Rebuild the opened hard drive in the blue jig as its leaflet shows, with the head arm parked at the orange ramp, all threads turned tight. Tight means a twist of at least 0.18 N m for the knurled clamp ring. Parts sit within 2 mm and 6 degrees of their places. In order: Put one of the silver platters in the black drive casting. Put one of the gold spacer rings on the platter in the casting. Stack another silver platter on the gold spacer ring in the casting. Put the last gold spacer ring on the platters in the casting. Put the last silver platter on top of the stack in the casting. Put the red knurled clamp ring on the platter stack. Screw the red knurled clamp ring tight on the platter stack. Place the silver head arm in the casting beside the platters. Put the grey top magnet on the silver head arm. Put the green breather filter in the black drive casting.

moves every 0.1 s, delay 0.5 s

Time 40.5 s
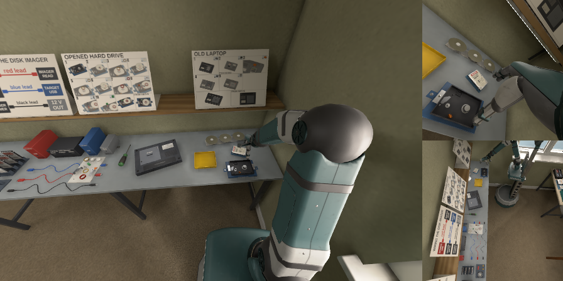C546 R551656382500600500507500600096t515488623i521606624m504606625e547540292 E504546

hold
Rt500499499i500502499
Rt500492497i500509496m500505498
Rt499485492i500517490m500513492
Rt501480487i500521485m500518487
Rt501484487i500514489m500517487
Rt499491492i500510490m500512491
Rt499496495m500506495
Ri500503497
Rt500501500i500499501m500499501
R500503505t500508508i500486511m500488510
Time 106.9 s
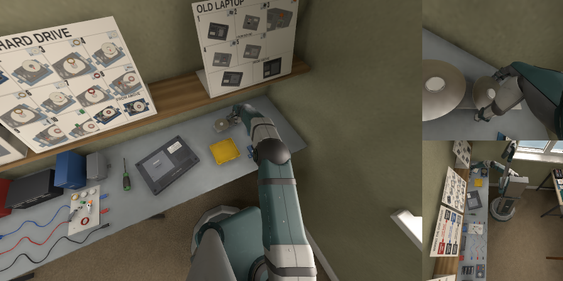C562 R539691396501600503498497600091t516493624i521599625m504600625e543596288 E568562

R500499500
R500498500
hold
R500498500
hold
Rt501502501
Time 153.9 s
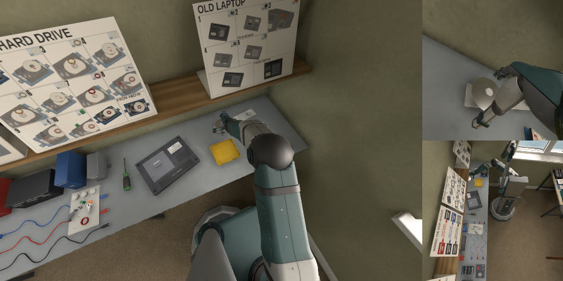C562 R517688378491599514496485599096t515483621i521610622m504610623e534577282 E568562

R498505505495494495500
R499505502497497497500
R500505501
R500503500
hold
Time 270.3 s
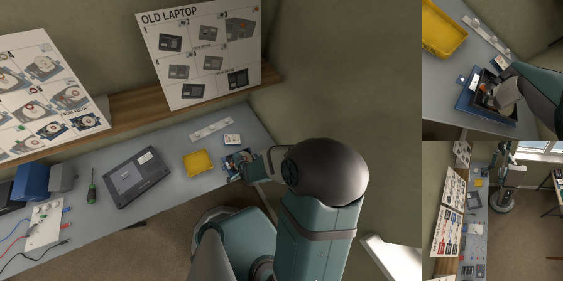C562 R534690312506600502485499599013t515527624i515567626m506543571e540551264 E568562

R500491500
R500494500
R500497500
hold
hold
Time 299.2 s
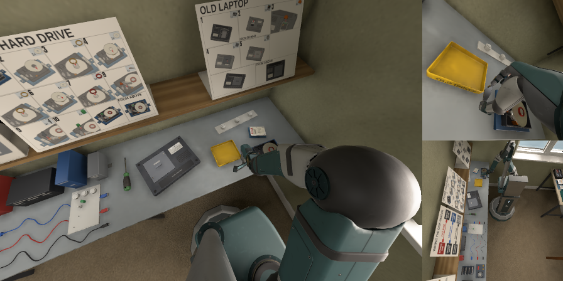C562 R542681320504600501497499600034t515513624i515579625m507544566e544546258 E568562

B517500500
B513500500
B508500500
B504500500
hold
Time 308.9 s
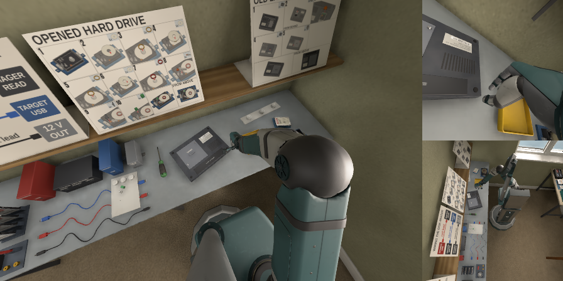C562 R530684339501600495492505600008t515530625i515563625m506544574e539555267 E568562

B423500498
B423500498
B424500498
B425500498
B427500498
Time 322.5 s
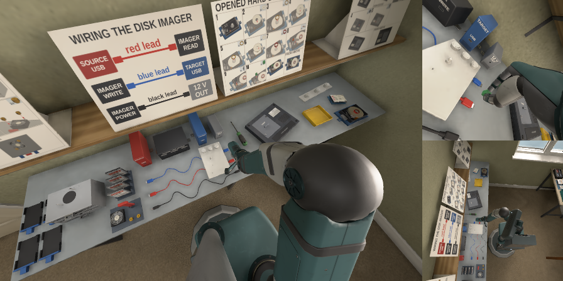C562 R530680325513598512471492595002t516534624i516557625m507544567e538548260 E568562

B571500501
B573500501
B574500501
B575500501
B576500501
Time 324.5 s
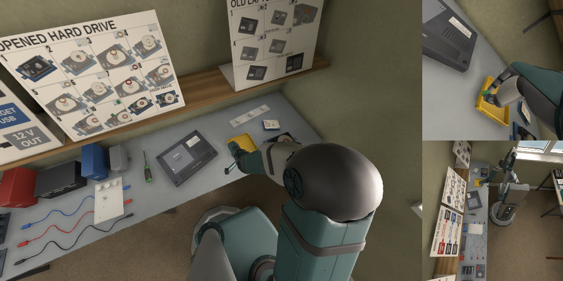C562 R530680325513598512471492595002t515534624i516557625m507544567e538548260 E568562

B552500501
B548500501
B544500501
B540500501
B536500500
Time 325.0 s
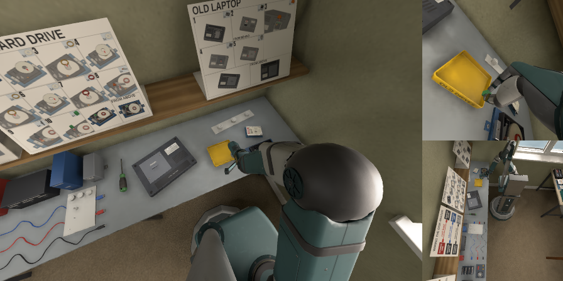C562 R529680325513598512471492595002t515534624i516557625m507544567e538548260 E568562

B532500500
B527500500
B522500501
B518500500
B513500500
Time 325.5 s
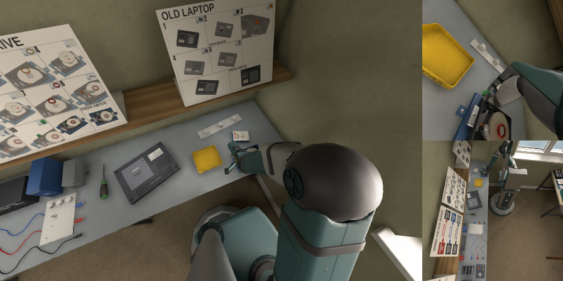C562 R529680325513598512471492595002t515534624i516557625m507544567e538548260 E568562

B508500500
hold
hold
hold
hold
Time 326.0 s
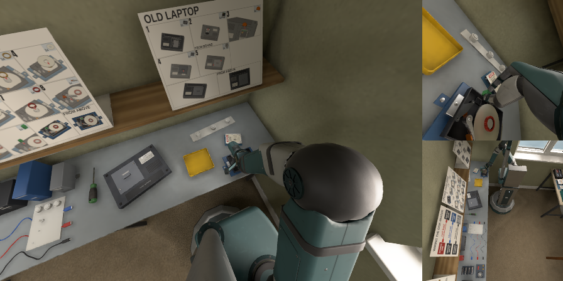C562 R529680325513598512471492595002t515534624i516557625m507544567e538548260 E568562

R500501500
R501503500501500500500
R501506499502500500500
R502508498502500499500
R502509499502499499500
R502510500503499499500
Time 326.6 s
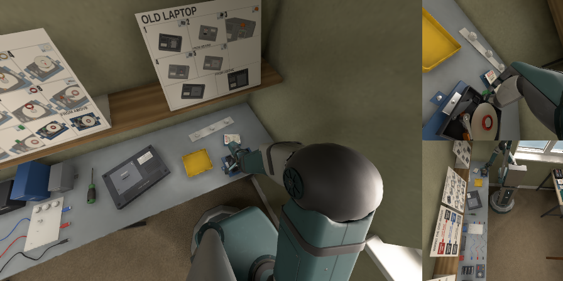C562 R529680325513598512471492595002t515534624i516557625m507544567e538548260 E568562

R502510499503500500500
R502509499503500500500
R502507499
R501504500
R501502500
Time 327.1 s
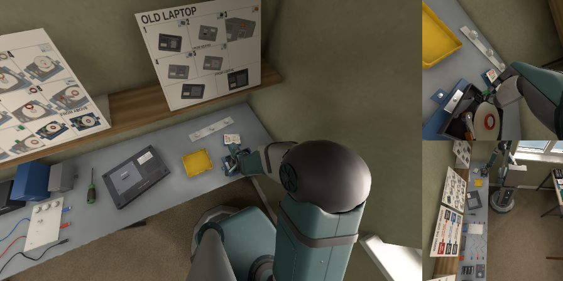C562 R530684325514598516470489595002t515534624i516557625m507544567e538551264 E568562

hold
hold
hold
R500500500499500500500
R500501500498501501500
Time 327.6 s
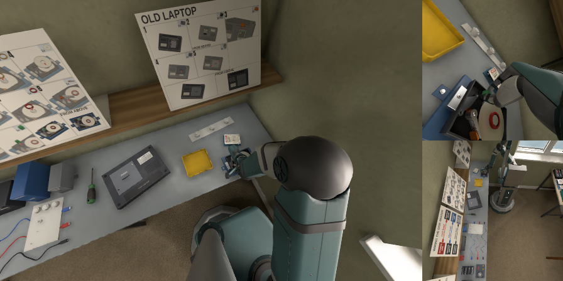C562 R531687325514597519470486594002t515534624i516557625m507544567e538554267 E568562

R500501501497502501500
R501502501497502501500
R501501500498501501500
hold
hold
hold
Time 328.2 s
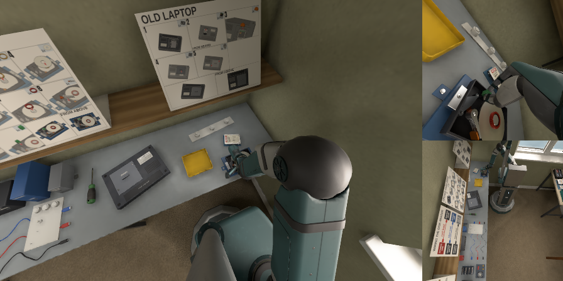C562 R531688325514598517471488595002t515534624i516557625m507544567e538554267 E568562

Rt500502499i500498499
Rt500501500i500501500
Rt500498500i500502500
Rt500496500i500504500
hold
Rt500499500i499504500m500500501
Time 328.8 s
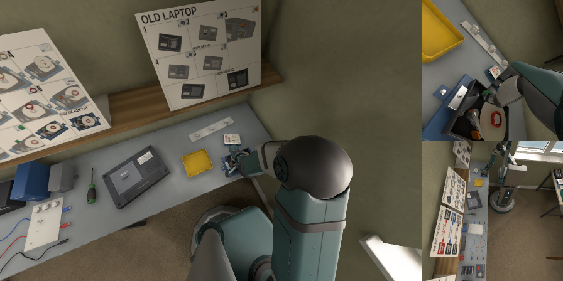C562 R531688325513598514472490596002t515534624i516558625m507544567e538554267 E568562

Rm500499503
Rm500499504
R500498500m499499504
R500496500
R500495500m500500502
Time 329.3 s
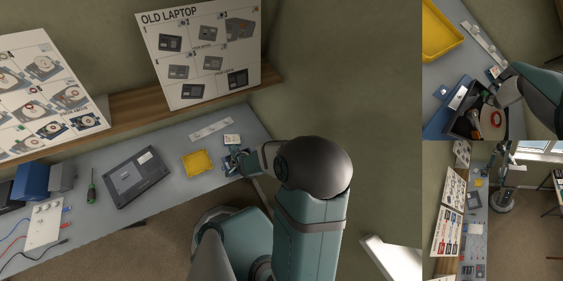C562 R531688325513598514472490596008t515530624i516562625m507544568e538554267 E568562

R500494500t500499500m500501502
R500495500
R500497500
hold
hold
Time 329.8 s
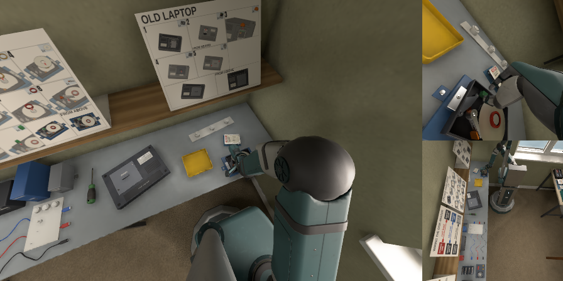C562 R531687325513598514472490596007t515531624i515564625m506543573e538553266 E568562

R501495499500501500500t500494500i500506500
R503490497499502501500t500482500i500518500
R508483491498505502500t500471500i499529500
R514479485497508504500t501470500i500530499
R519477480496511505500t501478500i501520499
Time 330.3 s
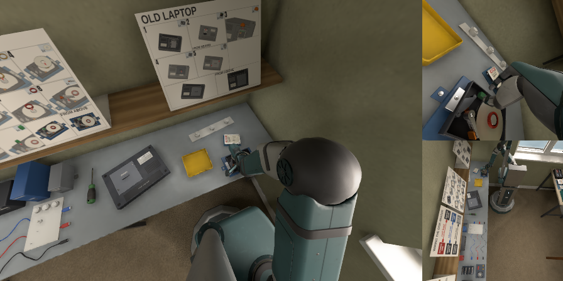C562 R531685325513598514472490596009t515530624i515564625m506543574e538552265 E568562

R522478478495513506500t501485498i501513498
R523479477494514506500t500493498
R523481478495514506500
R518485482496511505500
R513490488497508503500
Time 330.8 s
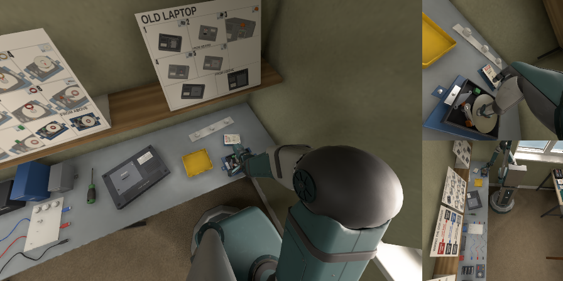C562 R536677319509599509483492598062t515495625i515599625m506544574e541544256 E568562

R508495495
hold
hold
hold
hold
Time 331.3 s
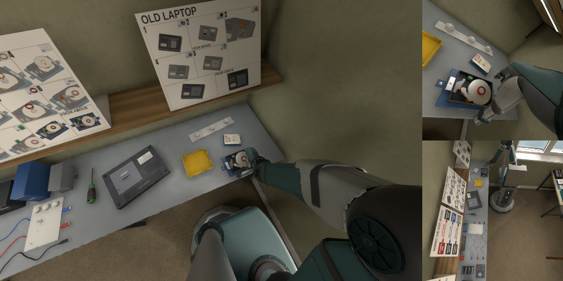C562 R545668309500600501505499600072t515488623i515606624m506544574e546536242 E568562

hold
hold
hold
hold
hold
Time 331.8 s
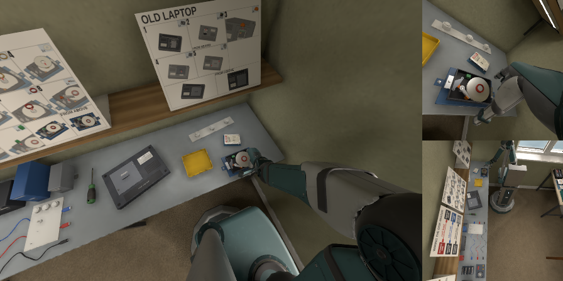C562 R546668309500600500506500600072t515488623i515606624m506544574e546536242 E568562

hold
hold
hold
hold
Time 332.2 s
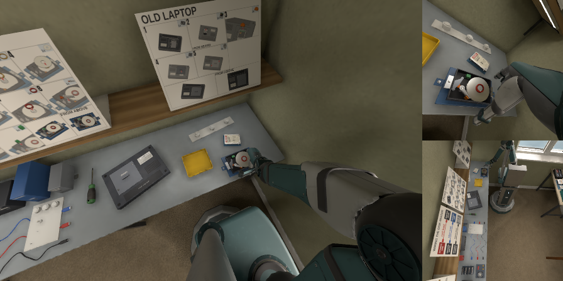C562 R546668309500600500506500600072t515488623i515606624m506544574e546536242 E568562

hold
hold
hold
hold
hold
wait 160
done
